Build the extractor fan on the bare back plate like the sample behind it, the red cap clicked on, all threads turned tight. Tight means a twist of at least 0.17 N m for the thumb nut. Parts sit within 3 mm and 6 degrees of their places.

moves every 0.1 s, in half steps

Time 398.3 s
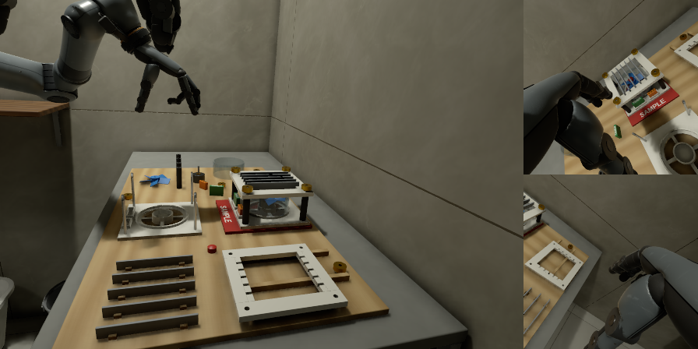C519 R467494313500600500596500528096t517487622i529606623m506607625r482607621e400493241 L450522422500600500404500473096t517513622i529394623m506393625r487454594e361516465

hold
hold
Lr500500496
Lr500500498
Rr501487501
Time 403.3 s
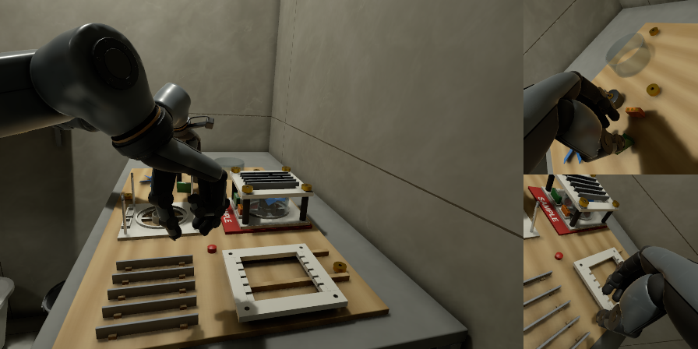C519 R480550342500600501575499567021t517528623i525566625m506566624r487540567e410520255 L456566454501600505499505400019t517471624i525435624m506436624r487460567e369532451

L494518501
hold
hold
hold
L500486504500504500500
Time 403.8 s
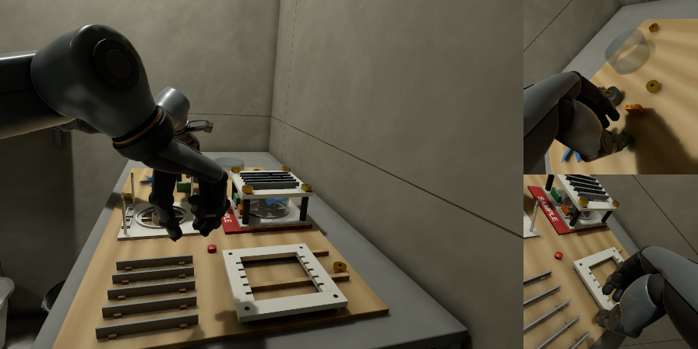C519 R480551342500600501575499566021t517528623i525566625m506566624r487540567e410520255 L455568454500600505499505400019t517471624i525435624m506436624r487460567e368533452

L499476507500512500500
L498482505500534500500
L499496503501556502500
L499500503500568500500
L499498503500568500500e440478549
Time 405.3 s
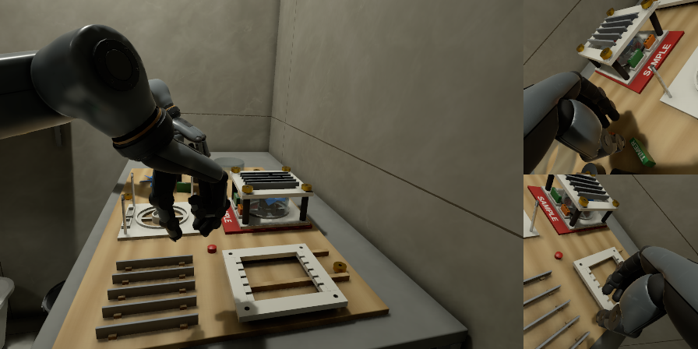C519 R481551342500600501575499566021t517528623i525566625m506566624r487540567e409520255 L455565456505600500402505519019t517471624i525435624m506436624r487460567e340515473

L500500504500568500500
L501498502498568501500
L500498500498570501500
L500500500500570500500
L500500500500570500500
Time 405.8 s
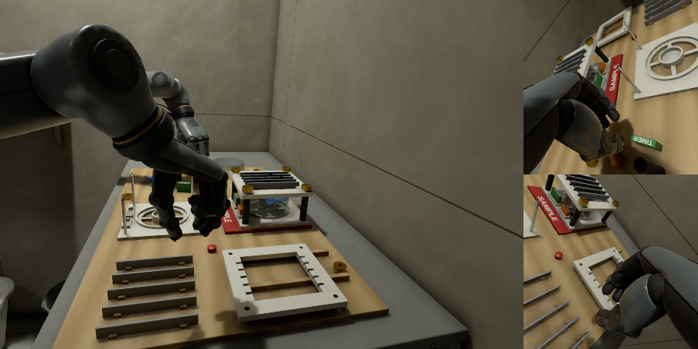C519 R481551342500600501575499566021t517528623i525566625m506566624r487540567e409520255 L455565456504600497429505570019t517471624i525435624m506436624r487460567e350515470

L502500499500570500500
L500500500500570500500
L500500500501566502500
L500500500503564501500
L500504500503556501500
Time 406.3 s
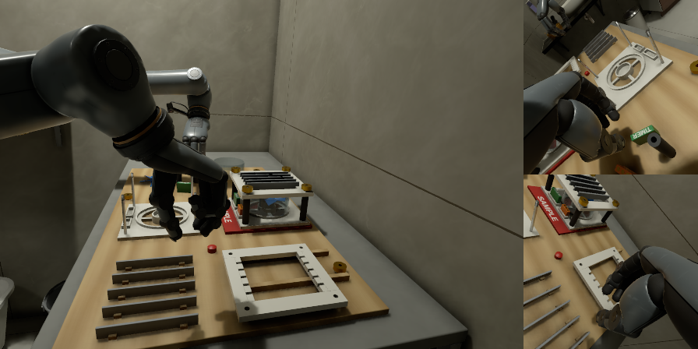C519 R481551342500600501575499566021t517528623i525566625m506566624r487540567e409520255 L455565456501600494491506599019t517471624i525435624m506436624r487460567e371513459

L499514503503534501500
L498522505
L499518507
L500506504
hold
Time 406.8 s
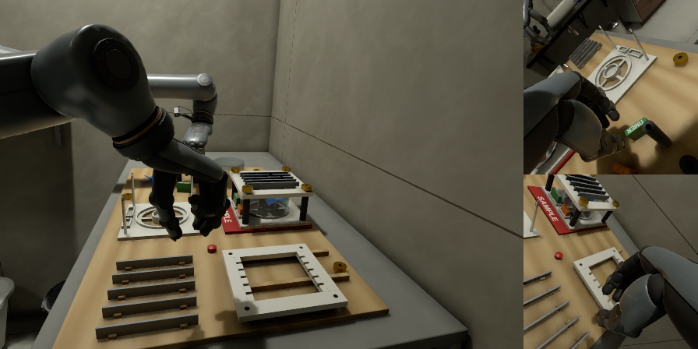C519 R481551342500600501575499566021t517528623i525566625m506566624r487540567e409520255 L455569457500600495501505600019t517471624i525435624m506436624r487460567e378512452

hold
L487518496500500500500
L476536492
L479546495
L490544498t500496500i500502500m500502500
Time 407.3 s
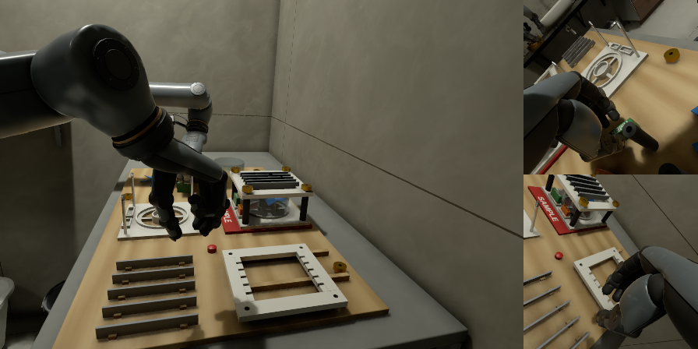C519 R480551343500600501575499567021t517528623i525566625m506566624r487540567e410520255 L451576456500600495501505600019t517471624i525435624m506436624r487460567e374517455

L498528496t500494500i500504500m500505500
L501512497
Lt500495500i500504500m500505500
Lt500495500i500504500m500505500
Lt500495500i500504500m500505500
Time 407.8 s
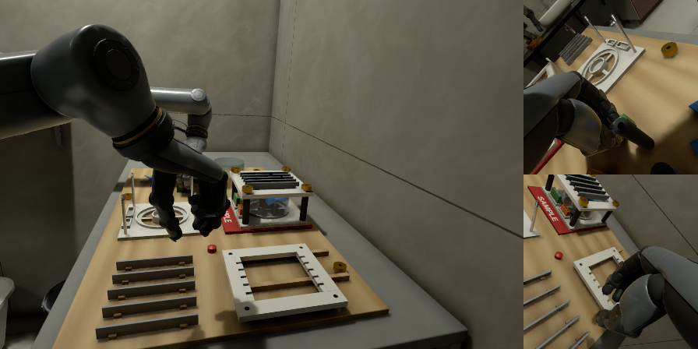C519 R480551342500600501575499566021t517528623i525566625m506566624r487540567e410520255 L452579456500600495501505600007t517465624i525440625m506442625r487460567e374518455

Lt501495498i500502499m500502499
Lt502485495i500506498m500506497r500500498
Lt503476490i499510496m500510494r500500497
Lt503474489i499512496m500512494
Li499513495m500513494r500500497
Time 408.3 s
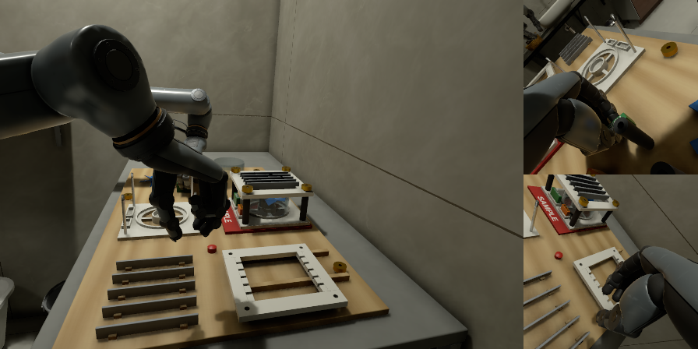C519 R481551342500600501575499566021t517528623i525566625m506566624r487540567e409520255 L452579456500600495501505600004t517462623i525441625m506442624r487460564e374518455

L499496498r500500497
L497478495500502500500i499513495e495490512
L495456489500508500500r500500497e490482516
L485440472500530500500e497478511
L475434447500554500500
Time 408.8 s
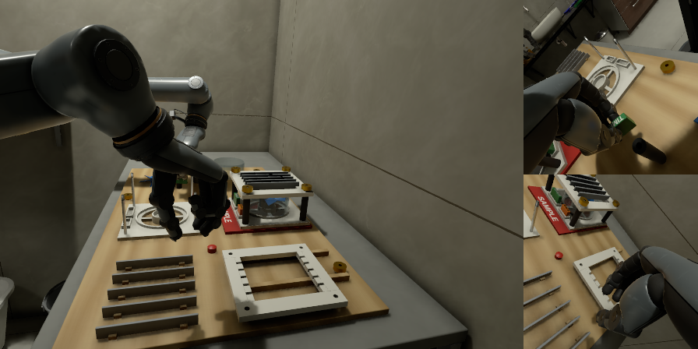C519 R480551343500600501575499567021t517528623i525566625m506566624r487540567e410520255 L449569451500600495517505598004t517462623i525441624m506443625r487460560e372515457

L468438433500564500500r500499497
L466444425498568501500e510478497
L464452422501568502500e514464497
L463458418501568502500e514452497
L459464415498568501500r500498499e520446494
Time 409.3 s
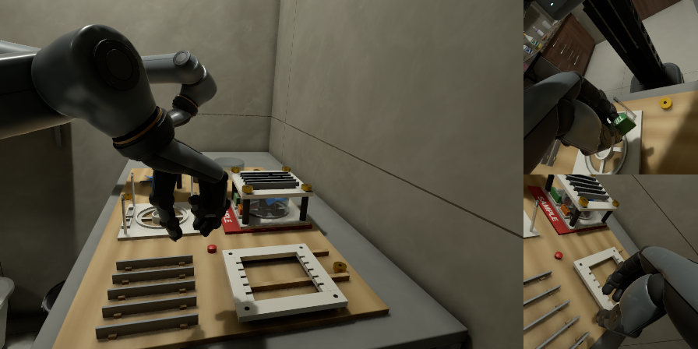C519 R481551342500600501575499566021t517528623i525566625m506566624r487540567e410520255 L441557432497600497568504573004t517462623i525441624m506443625r487459557e375507457

L460472413498568501500e522446486
L460482413501568502500e524444481
Re499502498 L461498414501564502500e527448475
L471538443499540503500e522480477
L488574472498518501500e514514484
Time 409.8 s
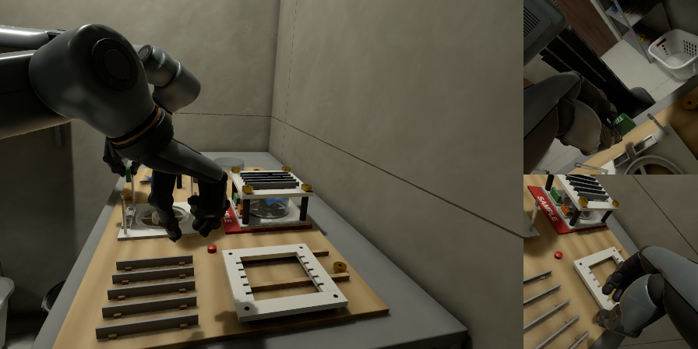C519 R480551342500600501575499566021t517528623i525566625m506566624r487540567e409520255 L430556411495600499597505526004t517462623i525441624m506443625r486457556e381495452

L496586493e508536489
L498576501e504534494
L501550502
L500526500
L499510498
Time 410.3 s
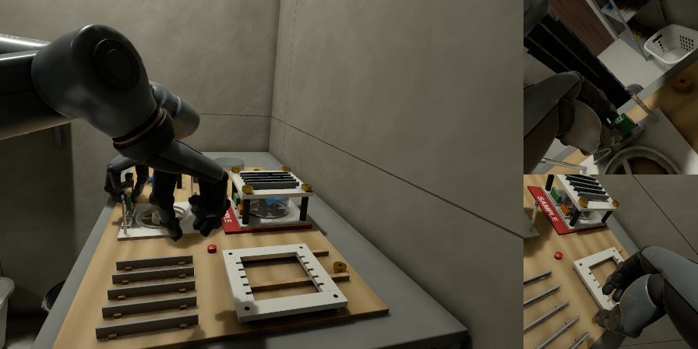C519 R481551342500600501575499567021t517528623i525566625m506566624r487540567e410520255 L430573410495600499597505523004t517462623i525441624m506443625r486457556e383502450

hold
hold
L501500502501502497500
L500502500500508491500
L497502499501512484500
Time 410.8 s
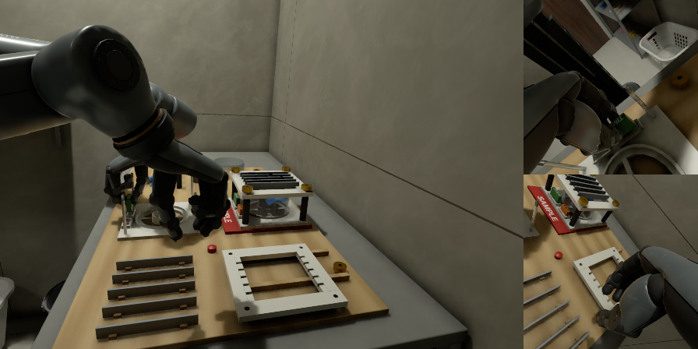C519 R481551342500600501575499566021t517528623i525566625m506566624r487540567e410520255 L430574410500600499598500519004t517462623i525441624m506443625r486457556e382502451

L496504500502508481500
L496504500500504482500
L496504502499500489500
L498506501
L496506500
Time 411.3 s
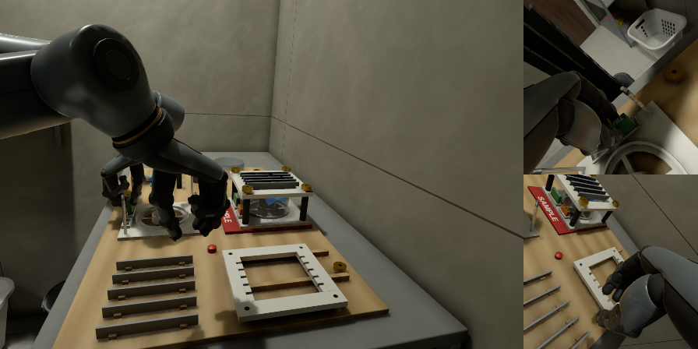C519 R480551342500600501575499567021t517528623i525566625m506566624r487540567e410520255 L430575410510599499598490517004t517462623i525441624m506443625r486457556e378501455

L494502501
L495500503499500503500
L496500502501500506500
L501502502500500513500
L507504501501500520500
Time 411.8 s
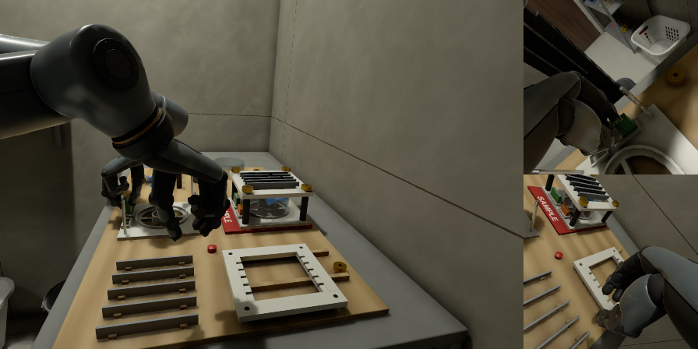C519 R481551342500600501575499566021t517528623i525566625m506566624r487540567e410520255 L429575410503600499598497517004t517463623i525441624m506443625r486457556e379502454

L509506500501500520500
L506506499501500515500
L504506500
L502506499
hold
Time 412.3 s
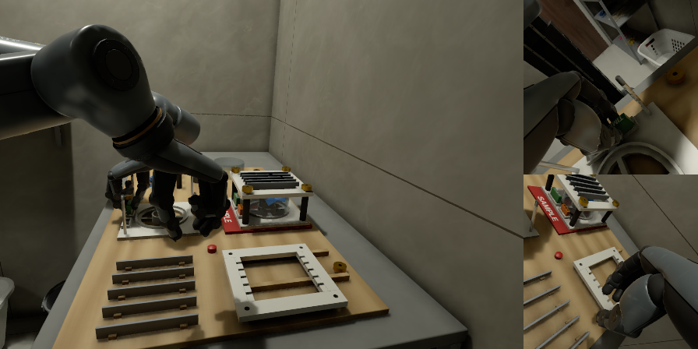C519 R481551342500600501575499567021t517528623i525566625m506566624r487540567e410520255 L430577410494600499598506517004t517462623i525441624m506443625r486457556e384505448

L502502499
hold
L500500500
Lt502481493i499510496m500510495
L500502500t501494498i500503499m500503499
Lt500501500i500499500m500499500
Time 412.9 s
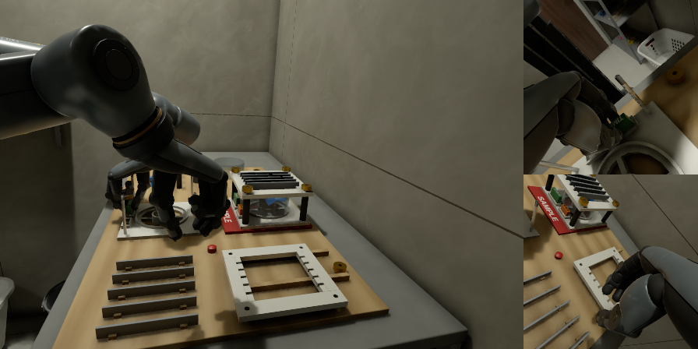C519 R481551342500600501575499567021t517528623i525566625m506566624r487540567e410520255 L430577410494600499598506517004t517463623i525441624m506443625r486457556e384505448

Lt500501500i500499500m500499500
Lt500501500i500498500m500498500
Lt500502500i500498500m500498500
L500498500t500507500i501494500m500494500r500501502
L500492500r500501505
L500482500i500497500r500501505e499484503
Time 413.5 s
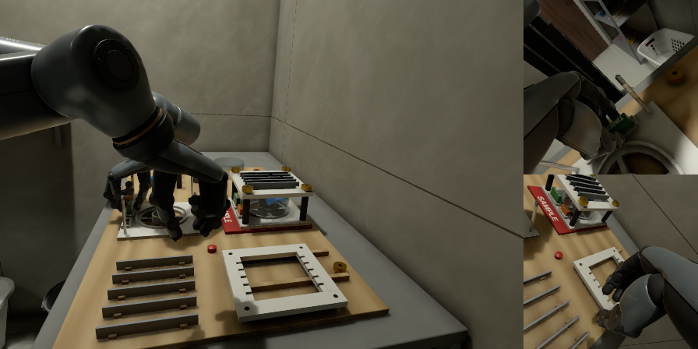C519 R481551342500600501575499566021t517528623i525566625m506566624r487540567e410520255 L430577410494600499598506517018t517469624i525435625m506436625r487458558e384505448

L500466500t500502500i500501500m500499500r500501505e501476502
L501450502500496500500r500501505
L503448510500472500500r500501504
L506454517500446500500r500501504
L510462524500434500500
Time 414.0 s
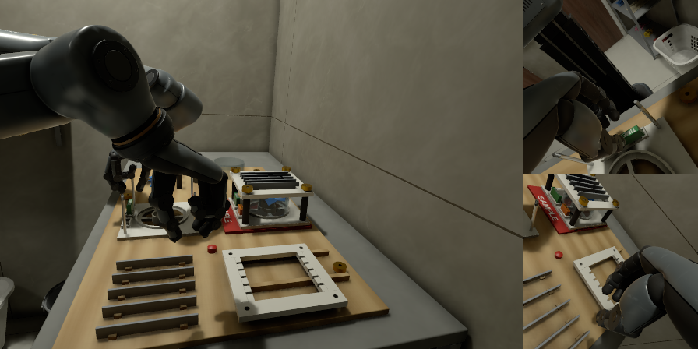C519 R481551342500600501575499566021t517528623i525566625m506566624r487540567e409519254 L431565412494600499593506537020t517471624i525435625m506435625r487459565e381499452

L513470529498430501500e465480538
L515476533497428499500e460480541
L518478536499428498500e456486541
L519484537500428500500e456488536
L518490540500428500500e450486534
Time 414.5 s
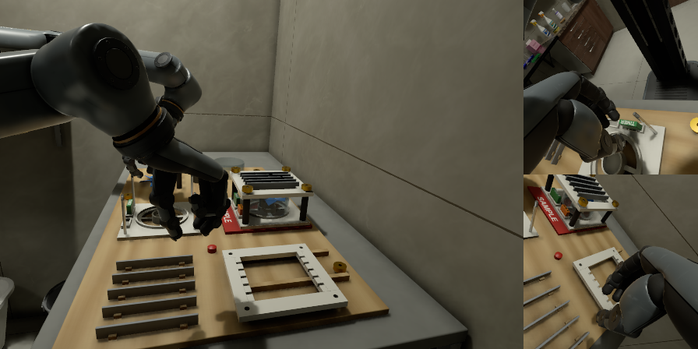C519 R481551342500600501575499566021t517528623i525566625m506566624r487540567e409519255 L436559421497600495548505588020t517471624i525435625m506435625r487460567e369494463

L516494541499428498500e448486535
L518494540499428498500e445488533
L518498540500428500500e448482526
L518500540500428500500
L519500537499430498500
